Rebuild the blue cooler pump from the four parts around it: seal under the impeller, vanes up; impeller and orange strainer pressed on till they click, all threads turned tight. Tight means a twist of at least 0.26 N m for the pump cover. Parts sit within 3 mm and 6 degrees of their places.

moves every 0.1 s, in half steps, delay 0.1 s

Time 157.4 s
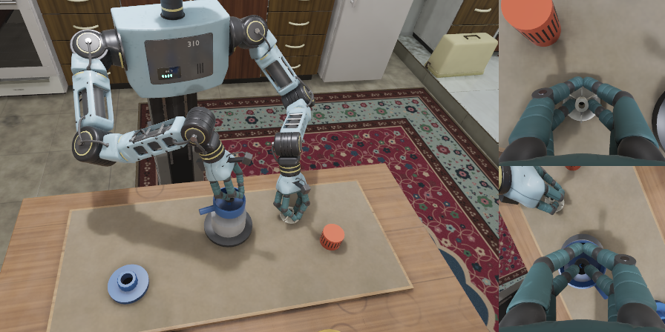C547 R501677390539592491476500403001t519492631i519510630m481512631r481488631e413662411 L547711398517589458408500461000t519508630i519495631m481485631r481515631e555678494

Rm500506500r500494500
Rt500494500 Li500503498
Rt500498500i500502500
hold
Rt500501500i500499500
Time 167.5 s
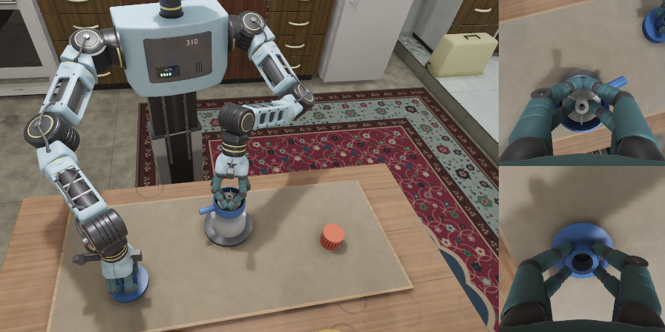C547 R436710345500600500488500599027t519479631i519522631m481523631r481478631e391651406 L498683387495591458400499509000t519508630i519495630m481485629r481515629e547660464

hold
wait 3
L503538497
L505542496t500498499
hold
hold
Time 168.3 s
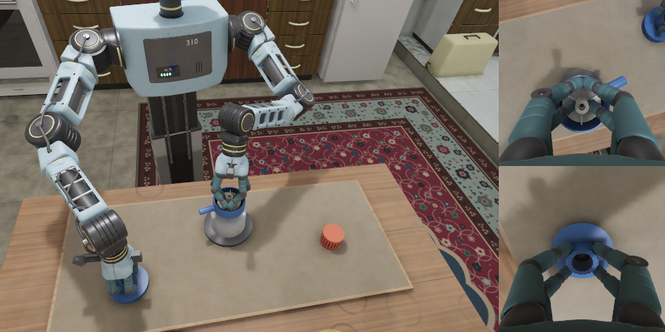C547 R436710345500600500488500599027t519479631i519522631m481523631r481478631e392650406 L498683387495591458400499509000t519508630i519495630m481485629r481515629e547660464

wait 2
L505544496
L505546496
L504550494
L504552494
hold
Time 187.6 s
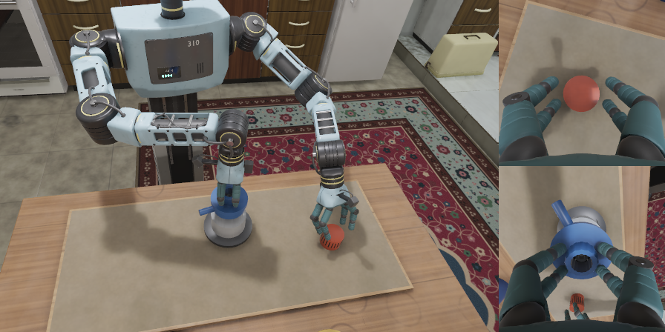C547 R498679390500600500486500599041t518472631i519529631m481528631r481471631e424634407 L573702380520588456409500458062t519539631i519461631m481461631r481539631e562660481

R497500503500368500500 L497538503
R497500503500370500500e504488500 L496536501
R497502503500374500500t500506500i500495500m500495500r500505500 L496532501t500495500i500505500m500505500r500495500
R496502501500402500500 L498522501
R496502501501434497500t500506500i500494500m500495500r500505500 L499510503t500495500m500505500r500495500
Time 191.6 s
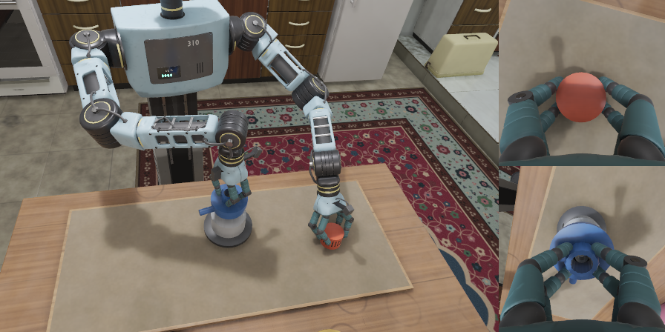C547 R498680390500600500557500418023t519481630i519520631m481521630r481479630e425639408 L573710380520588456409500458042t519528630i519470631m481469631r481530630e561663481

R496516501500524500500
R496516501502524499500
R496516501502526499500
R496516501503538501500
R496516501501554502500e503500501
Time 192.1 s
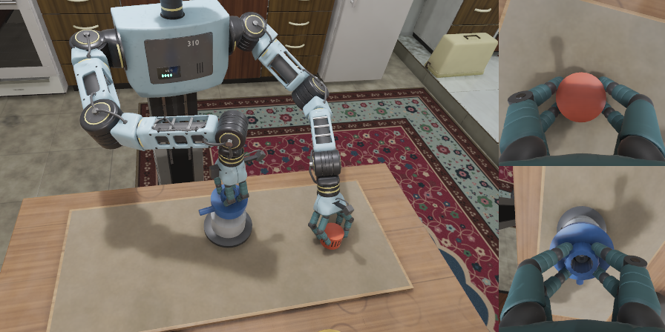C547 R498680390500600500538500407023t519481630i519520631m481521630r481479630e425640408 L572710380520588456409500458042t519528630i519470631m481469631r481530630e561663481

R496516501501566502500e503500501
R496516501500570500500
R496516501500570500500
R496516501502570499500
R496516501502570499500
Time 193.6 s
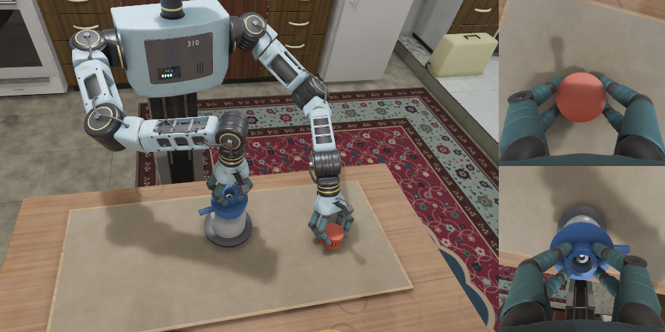C547 R498680390500600500405500469023t519481630i519520631m481521630r481479630e426643409 L572710380520588456409500458042t519528630i519470631m481469631r481530630e561663481

Li501548473m501550472r501453473
Li501548473m501550472r501453474
Li501548473m501550472r501453474
Li501548473m501550472r501453474
Li501548473m501550472r501453473
R497508503 Li501548473m501550472r501453473
R497500503t499524488i500464479m500464480r500536480 Li501548473m501550472r501453473
R497498503t500509497i500486495m500486495r500513495 Li501548473m501550472r501453473
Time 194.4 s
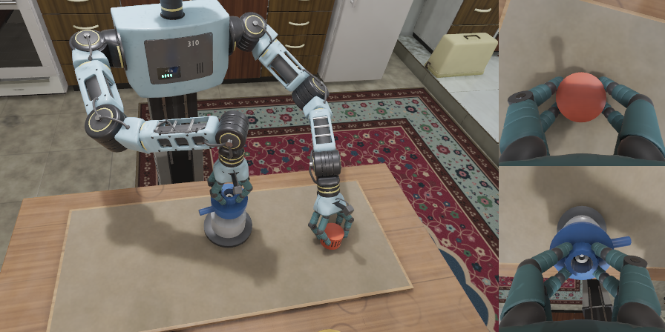C547 R498680390500600500402500479024t520480630i519520631m481521630r481479630e426644409 L573710380520588456409500458042t519528630i519470631m481469631r481530630e561663481

Rt500499500i500501500m500501500r500499500 Li501548473m501550472r501453473
Rt500497500i500503500m500503500r500497500 Li501548473m501550472r501453473
Rt500496500i500504500m500504500r500496500 Li501548473m501550472r501453473
Rt499491501i500509500m500508500r500491500 Li502548473m501550472r502453473
R496500501t499489501i500510500m500509500r500490500 Li502548473m502550472r502453473
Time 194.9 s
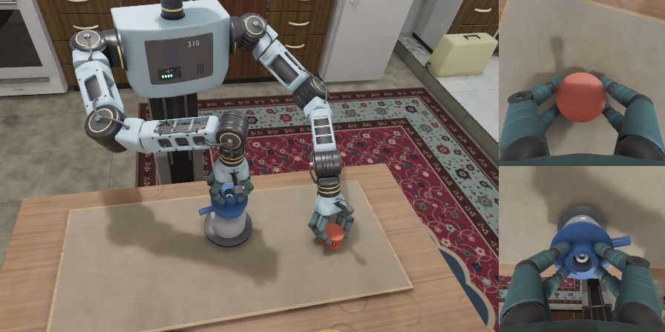C547 R499679390500600500402500478035t520474630i519526631m481527631r481473631e426644409 L573710380520588456409500458042t519528630i519470631m481469631r481530630e561663481

Rt499493501r500494500 Li502548473m502550472r502453473
Rt499498500i500503500m500502500r500498500 Li502548473m502550472r502453473
Ri500500501 Li502548473m502550472r502453473
R496502501500492500500i500499500 Li502548473m502550472r502453473
R496502501500456500500 Li502548473m502550472r502453473
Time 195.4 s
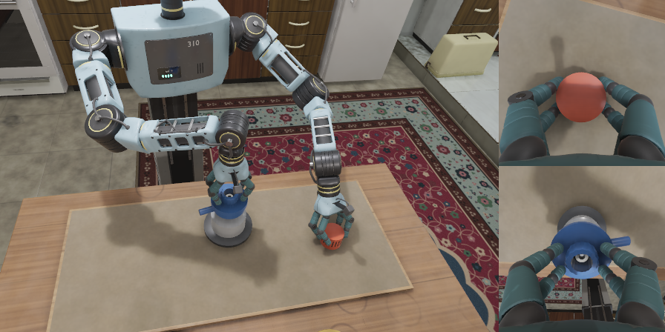C547 R498679390500600500403500477048t518468631i519532631m481532631r481468630e426644409 L573710380520588456409500458042t519528630i519470631m481469631r481530630e561663481

R496502501500416500500 Li502548473m502550472r502453473
R496502501500388500500e500478496 Li502548473m502550472r502453473
R496500501500378500500 Li502548473m502550472r502453473
R496500501500376500500 Li502548473m502550472r502453473
R497502503502376499500 Li502548473m502550472r502453473
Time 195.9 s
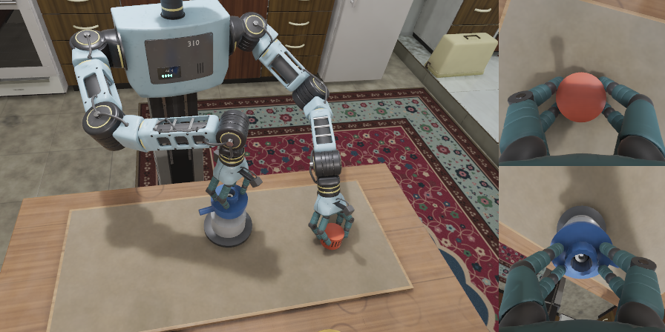C547 R498679390499600500449500414047t518468631i519532631m481532631r481468630e425641408 L573710380520588456409500458042t519528630i519470631m481469631r481530630e561663481

R497502503502376499500 Li502548473m502550472r502453473
R496502501500376500500 Li502548473m502550472r502453473
R498502501499374498500 Li502548473m502550472r502453473
R498502501500380500500t500505500i500495500m500495500r500504500e499482498 Li502548473m502550472r502453473
R496500501502406499500 Li502548473m502550472r502453473
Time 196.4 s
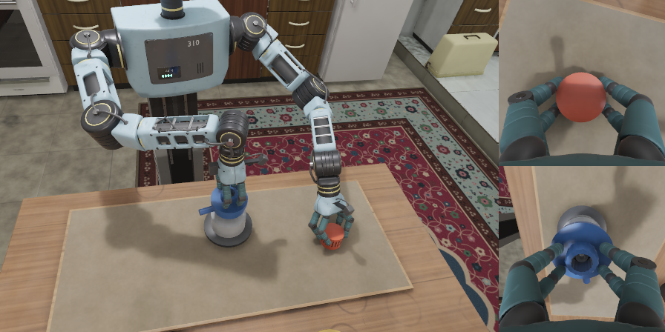C547 R499679390500600500544500410046t518469631i519531631m481531631r481468631e425639408 L573710380520588456409500458042t519528630i519470631m481469631r481530630e561663481

R496500501500436500500t500505500i500495500r500505500 Li502548473m502550472r502453473
R496502501500468500500t500505500i500495500m500496500r500504500 Li502548473m502550472r502453473
R496502501t500505500i500495500m500496500r500504500 Li502548473m502550472r502453473
Rt500505500i500495500m500496500r500504500 Li502548473m502550472r502453473
R496502501500500500500t500499500i500495500m500496500r500504500 Li502548473m502550472r502453473
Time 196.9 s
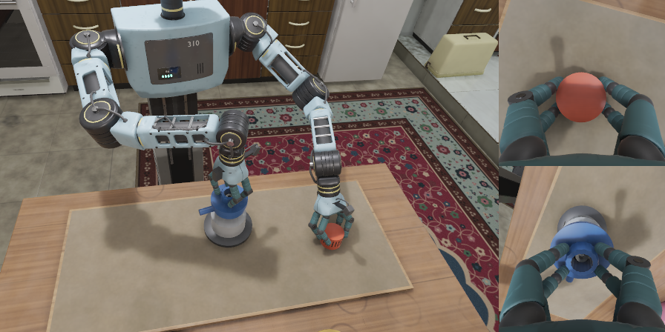C547 R498679390500600500567500426032t518476631i519524631m481525631r481475631e425638407 L573710380520588456409500458042t519528630i519470631m481469631r481530630e561663481

Ri500501500m500496500r500504500 Li502548473m502550472r502453473
Ri500501500m500501501r500504501 Li502548473m502550472r502453473
R496506501500506500500t500514496i500480493m500482494r500517494 Li502548473m502550472r502453473
R496510501500512500500t500524491i500465484m500467485r500532485 Li502548473m502550472r502453473
R496514501500516500500t500524490i500463481m500464482r500534482 Li502548473m502550472r502453473
R496516501500520500500t500526488i500461477m500462478r500537479 Li502548473m502550471r502453473
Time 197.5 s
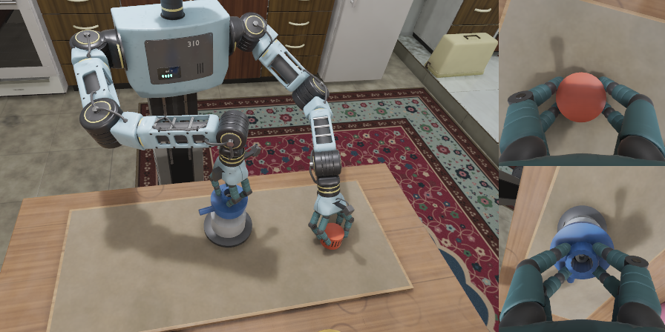C547 R498680390499600500563500422027t519479630i519521631m481522630r481479630e425639407 L573710380520588456409500458042t519528630i519470631m481469631r481530630e561663481

R498516501500536500500t500528486i500457473m500458474r500540475 Li502548473m502550471r502453473
R498516501500552500500t500530485i500454469m500455470r500543471 Li502548473m502550471r502453473
R498516501502564499500t499530485 Li502548473m502550472r502453473
R498516501502570499500 Li502548473m502550472r502453473
R496516501500572500500 Li502548473m502550471r502453473
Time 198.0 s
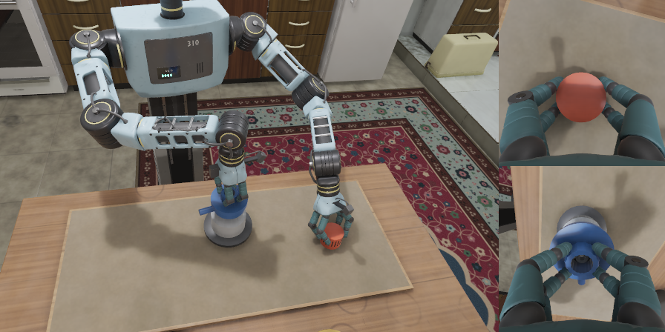C547 R498680390500600500529500404025t520480629i519521630m481521630r481479630e425640408 L572710380520588456409500458042t519528630i519470631m481469631r481530630e561663481

R496516501500572500500e500502500 Li502548473m502550471r502453473
R498516501502570499500 Li502548473m502550472r502453473
R498516501502570499500 Li502548473m502550472r502452473
R496516501502572499500 Lt499470489i502548473m502550472r502453473
R496516501500572500500 Li502548473m502550472r502453473
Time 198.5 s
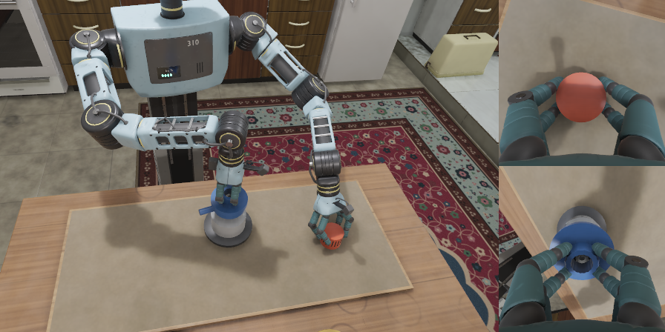C547 R498680390500600500474500404025t520480629i519521630m481521630r481479630e425641408 L572710380520588456409500458042t519528630i519470631m481469631r481530630e561663481

R496516501500572500500 Li502548473m502550472r502452473
R496516501500570500500 Li502548473m502550472r502452473
R496516501502570499500 Li503548473m502550472r502452473
R496516501502570499500 Li503548474m502550472r503452473
R496516501500572500500e503504501 Li503548474m502550472r503452473
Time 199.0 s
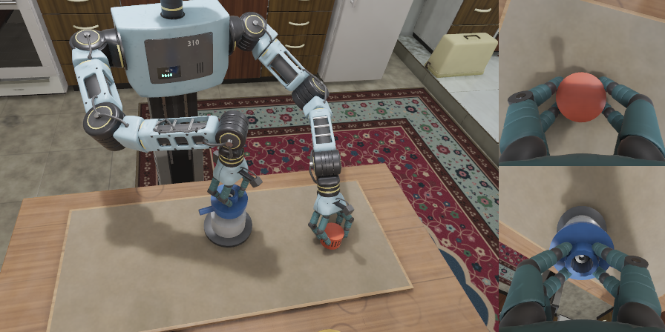C547 R498680390500600500427500432025t520480629i519521630m481521630r481479630e426643409 L573710380520588456409500458042t519528630i519470631m481469631r481530630e561663481

R496516501500572500500e503504501 Li503548474m503550472r503452473
R496516501500572500500e503504501 Li503548473m503550472r503452473
R496518501500566500500 Li503548473m503550472r503452473
R496518501500546500500 Li503548474m503550472r503452473
Li503548474m503550472r503452473
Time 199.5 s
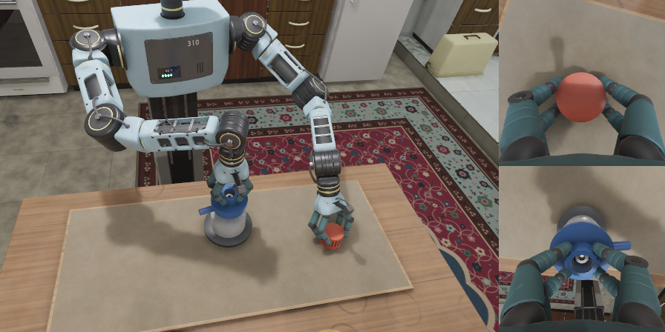C547 R498680390500600500403500476025t520480629i519521630m481521630r481479630e426644409 L573710380520588456409500458042t519528630i519470631m481469631r481530630e561663481

Li503548473m503550472r503452473
Li503548473m503550472r503452473
Li503548473m503550472r503452473
R496516501 Li503548474m503550472r503452473
R496506501 Li503548474m503550472r503452473
R496498501t499523490i500463480m500464481r500535481 Li503548474m503550472r503452473
R496496501t500508498i500486496m500487496r500513496 Li503548473m503550472r503452473
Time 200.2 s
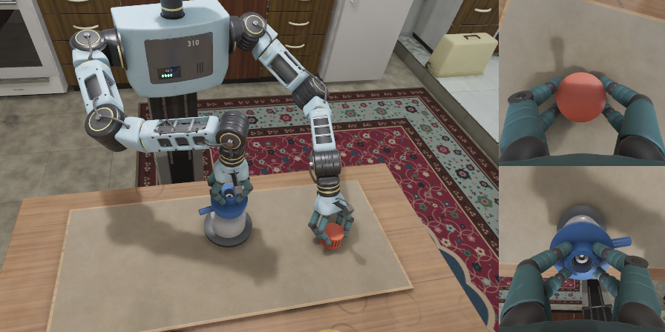C547 R498680390500600500402500479025t520480629i519521630m481521630r481479630e426644409 L573710380520588456409500458042t519528630i519470631m481469631r481530630e561663481

R496496501t500499500i500501500m500501500r500499500 Li503548473m503550472r503452473
Rt500497500i500503500m500503500r500497500 Li503548474m503550472r503452473
Rt500497500i500503500m500504500r500497500 Li503548474m503550472r503452473
Li503548474m503550472r503452473
Li503548474m503550472r503452473
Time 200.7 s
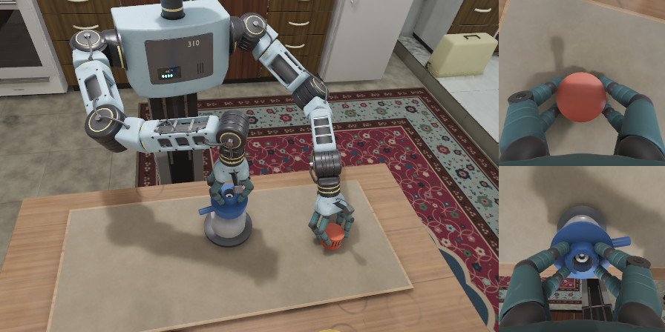C547 R498679390500600500402500479033t520476630i519525631m481526631r481475630e426644409 L573710380520588456409500458042t519528630i519470631m481469631r481530630e561663481

Li503548474m503550472r503452473
Li503548474m503550472r503452473
Rt499499500i500502500r500499500 Li503548474m503550472r503452473
Rt499497501m500501500r500498500 Li503548474m503550472r503452473
Rt499497501i500502500m500502500r500497500 Li503548474m503550472r503452473
R496502501500494500500t499497501i500502500 Li503548474m503550472r503452473
R496502501500458500500 Li503548474m503550472r503452473
R496502501500416500500 Li503548474m503550472r503452473
R496502501500386500500 Li503548474m503550472r503452473
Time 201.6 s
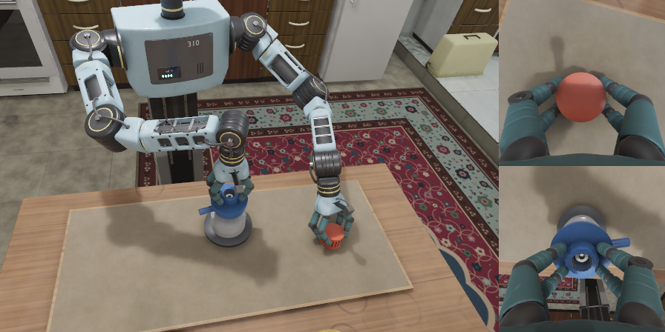C547 R498679390500600500407500464040t519472631i519528631m481528631r481472630e426643409 L573710380520588456409500458042t519528630i519470631m481469631r481530630e561663481

R496502501502378499500 Li503548474m503550472r503452473
R496500501502376499500e499480496 Li503548473m503550472r503452473
R498500501502376499500 Li503548473m503550471r503452472
R498502501499376498500 Li503548473m503550471r503452472
R496502501499376498500 Li503548473m503550471r503452472
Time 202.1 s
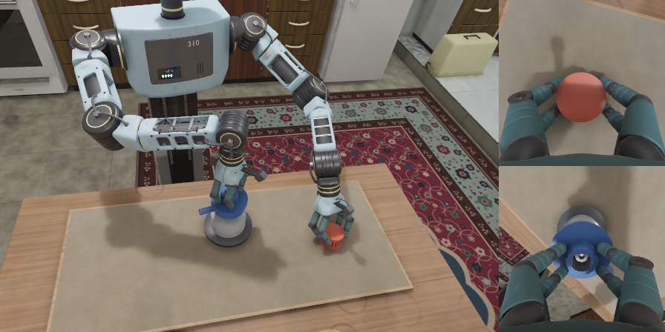C547 R498679390500600500476500403041t519472631i519528631m481528631r481472630e425640408 L573710380520588456409500458042t519528630i519470631m481469631r481530630e561663481

R496502501500376500500 Li503548473m503550471r503452472
R496500501500380500500t500505500i500495500m500496500r500504500e501482497 Li503548473m503550471r503452472
R497500503500404500500 Lt498470489i503548473m503550471r503452472
R496502501500436500500t500505500i500495500m500496500 Li503548473m503550471r503452472
R496502501500468500500t500505500i500495500m500496500r500504500 Li503548473m503550471r503452472
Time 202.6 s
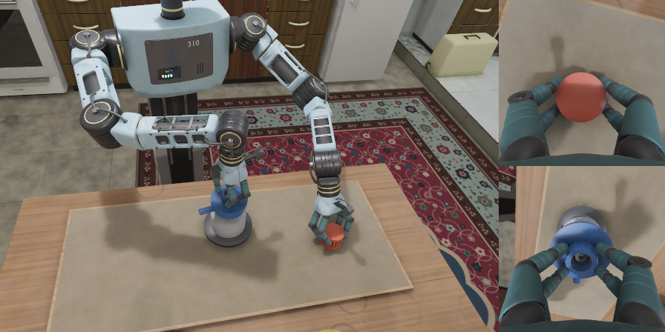C547 R498679390500600500560500420033t519476631i519525631m481525631r481475630e424639407 L573710380520588456409500458042t519528630i519470631m481469631r481530630e561663481

Rt500499500i500495500m500496500 Lt499470489i503548474m503550472r503452473
Rt500505499i500491498m500492499r500507499 Li503548474m503550472r503452473
Rt500519493i500472488m500473489r500526490 Li503548474m503550472r503452473
Rt500526488i500464481m500465482r500535482 Li503548474m503550472r503452473
R496502501t500524489r500534483 Li503548474m503550472r503452473
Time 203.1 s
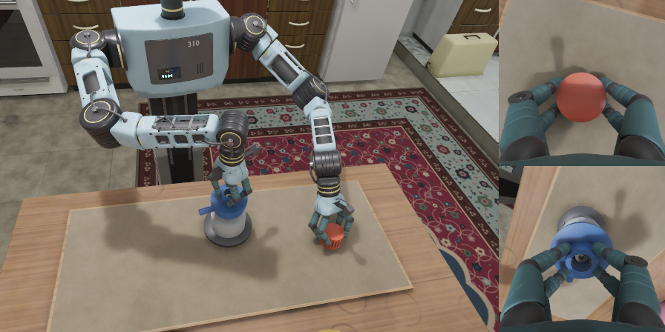C547 R498679390500600500567500426026t519479630i519521631m481521630r481478630e425639407 L573710380520588456409500458042t518528630i519470631m481469631r481530630e561663481

R496504501500506500500i500466482m500467483 Li503548474m503550472r503452473
R496508501502512499500t499525488i500462478m500463479r500537479 Li503548474m503550472r503452473
R496514501502514499500t499524489i500463479m500464480r500536480 Li503548473m503550471r503452472
R496516501500520500500t499525489i500462478m500463479r500537480 Li503548473m503550471r503452472
R496516501500536500500t499527487i500459474m500459475r500541476 Li503548473m503550471r503452472
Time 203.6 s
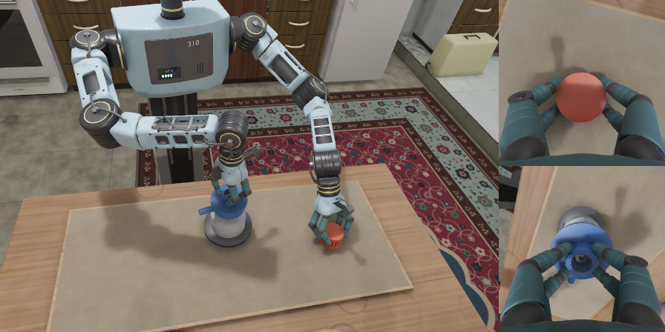C547 R498680390500600500560500420025t520480630i519521631m481521630r481478630e424639407 L573710380520588456409500458042t518528630i519470630m481469631r481530630e561663481

R496516501500554500500t499530484i500455469m500456470r500544471 Li503548474m503550472r503452473
R496516501503564501500 Li503548473m503550471r503452472
R496516501503568501500 Li503548473m503550471r503452472
R496516501502570499500i500456470 Li503548474m503550472r503452473
R496516501500572500500e503504501 Li503548474m503549472r503452473
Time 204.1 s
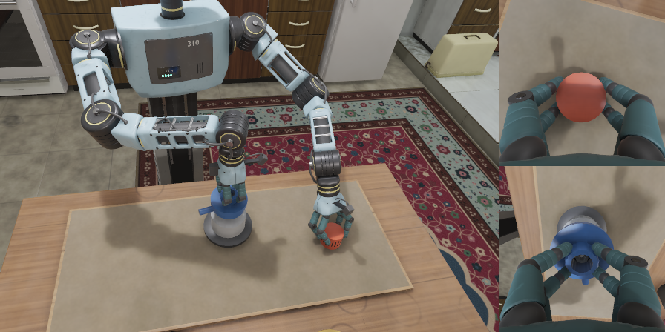C547 R498680390500600500517500402024t520481629i519520630m481521630r481478630e425641408 L573710380520588456409500458042t518528630i519470631m481469631r481530630e561663481

R496516501500572500500e503502501 Li503548473m503550471r503452472
R496518501502570499500e504504500 Li503548473m503550471r503452472
R496518501502570499500e503506501 Li503548473m503550471r503452472
R496518501502570499500 Li503548473m503550471r503452472
R496518501502572499500 Li503548473m503550471r503452472
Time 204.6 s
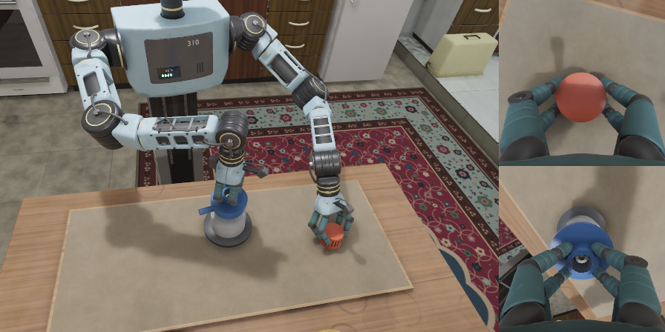C547 R498680390500600500463500407024t520481629i519521630m481521630r481478630e425641408 L573710380520588456409500458042t518528630i519470630m481469631r481530630e561663481

R496518501500572500500 Li503548473m503550471r503452472
R496518501500570500500 Li503548473m503550471r503452472
R496518501500570500500 Li503548473m503550471r503452472
R496518501502570499500 Li503548473m503550471r503452472
R497518503502572499500 Li503548473m503550471r503452472
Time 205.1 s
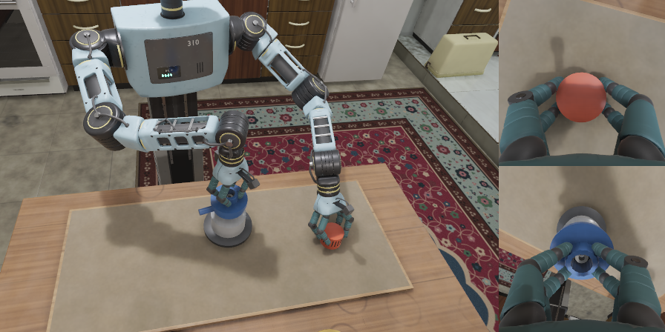C547 R498680390500600500420500440024t520481629i519521630m481521630r481478630e426643409 L573710380520588456409500458042t518528630i519470630m481469631r481530630e561663481

R496518501502572499500 Li503548473m503550471r503452472
R497518503500566500500e503504501 Li503548473m503549471r503452472
R499518503500546500500 Li503548473m503550471r503452472
Li503548473m503550471r503452472
Li503548473m503550471r503452472
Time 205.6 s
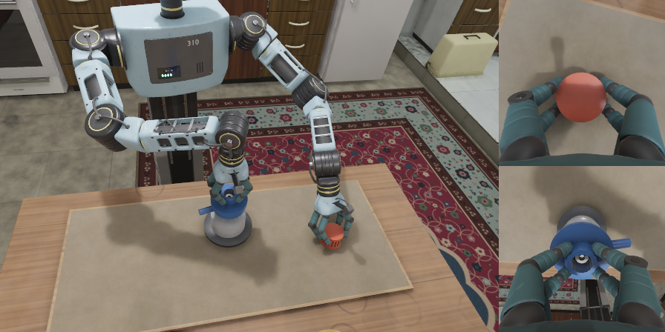C547 R498680390500600500402500478024t520481629i519520630m481521630r481478630e426644409 L572710380520588456409500458042t518528630i519470630m481469631r481530630e561663481

Li503548473m503550471r503452472
Li503548473m503550471r503452472
R496516501 Li503548473m503550471r503452472
R496508501 Li503548473m503550471r503452472
R496498501t499523489i500464480m500465481r500535481 Li503548473m503549471r503452472
Rt500508498i500487496m500487496r500513496 Li503548473m503549472r503452472
R496498501t500499500i500501500m500501500r500499500 Li503548473m503549472r503452472
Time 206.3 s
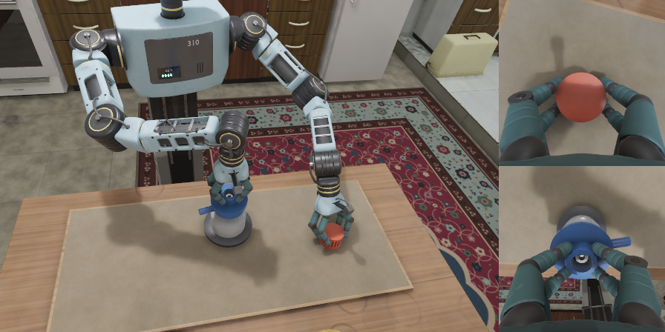C547 R498680390500600500402500479025t520480630i519521631m481521630r481478630e426644409 L573710380520588456409500458042t518528630i519470630m481469631r481530630e561663481

Rt500497500i500503500m500503500r500497500 Li503548473m503549472r503452472
Rt500496500i500504500m500504500r500496500 Li503548474m503549472r503452472
Rt499494500i500506500m500506500r500494500 Li503548474m503549472r503452472
Rt499493501i500507500m500507501 Li503548473m503549471r503452472
Rt499496501i500504500r500497501 Li503548473m503550471r503452472
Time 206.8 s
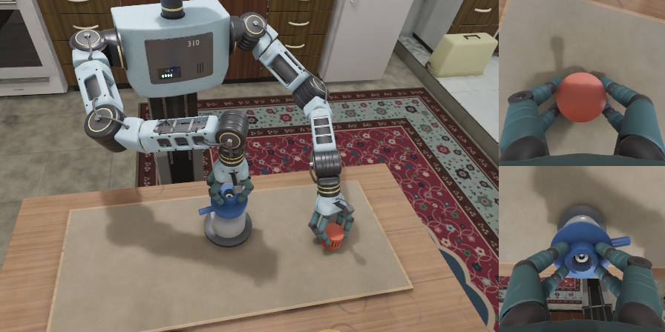C547 R498679390500600500402500479040t520472630i519528631m481528631r481471630e426644409 L573710380520588456409500458042t518528630i519470630m481469631r481530630e561663481

R499502503500494500500m500502500 Li503548474m503549472r503452472
R499502503500456500500 Li503548473m503549472r503452472
R496502501500414500500 Li503548473m503549472r503452472
R496500501500388500500 Li503548474m503549472r503452472
R496500501500378500500 Li503548473m503549471r503452472
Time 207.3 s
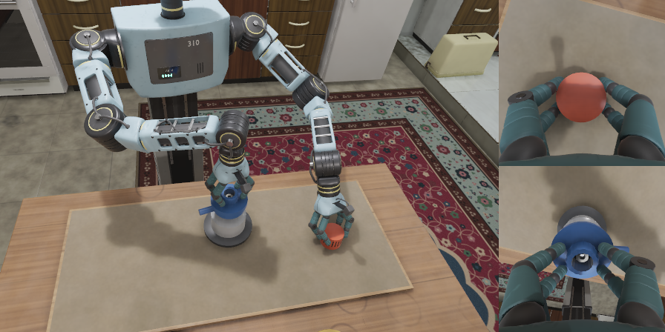C547 R498679390500600500420500440043t519471631i519530631m481530631r481470631e426643409 L573710380520588456409500458042t518528630i519470630m481469631r481530630e561663481

R496502501500376500500 Li503548473m503549471r503452472
R496502501502376499500e499482496 Li503548474m503549472r503452472
R496502501502376499500 Li503548473m503549472r503452472
R496500501500376500500 Li503548473m503549472r503452472
R496502501500376500500 Li503548473m503549472r503452472
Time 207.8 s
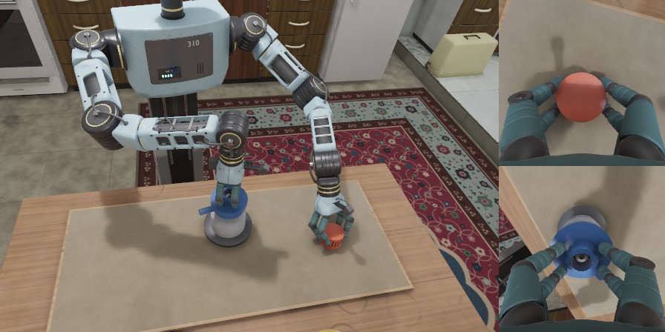C547 R498679390499600500505500400043t519471631i519530631m481530631r481470631e425640408 L573710380520588456409500458042t518528630i519470630m481469631r481530630e561663481

R498502501500380500500t500505500i500495500m500495500r500505500 Li503548473m503549472r503452472
R498502501502406499500e502484499 Li503548474m503549472r503452472
R496500501502436499500t499505500r500505500 Li503548474m503549472r503452472
R496500501500468500500t499505500i500495500m500496500r500505500 Li503548474m503549472r503452472
R496502501t500499500i500495500m500496500r500505500 Li503548474m503549472r503452472
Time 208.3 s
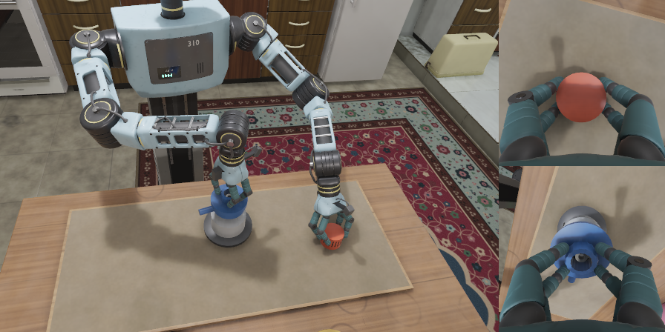C547 R498679390499600500566501425032t519477631i519525631m481525631r481475631e425638407 L573710380520588456409500458042t518528630i519470631m481469631r481530630e561663481

Rm500499500r500501500 Li503548474m503549472r503452472
Rt500507498i500491498m500491498r500510497 Li503548474m503549472r503452472
R496502501t500520493i500473489m500473489r500529488 Li503548474m503549472r503452472
Rt500526489i500464481m500464482r500538480 Li503548474m503549472r503452472
R496506501499504498500m500465481r500537480 Li503548474m503549472r503452472
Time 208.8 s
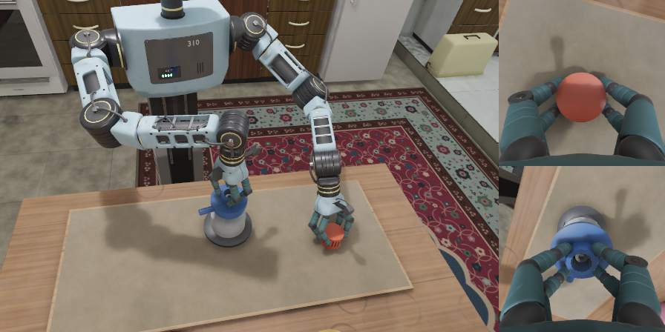C547 R498679390499600500567500425025t519480630i519521631m481521630r481478631e425638407 L573710380520588456409500458042t518528630i519470631m481469631r481530630e561663481

R496508501500510500500t499526488i500461477m500461478r500540477 Li503548474m503549472r503452472
R496512501500516500500t499527487i500460475m500460476r500541475 Li503548474m503549472r503452472
R496516501502520499500t499529485i500456470m500457471r500544471 Li503548474m503550472r503452472
R496516501502536499500m500456471r500545470 Li503548474m503550472r503452472
R496516501500554500500 Li503548474m503549472r503452472
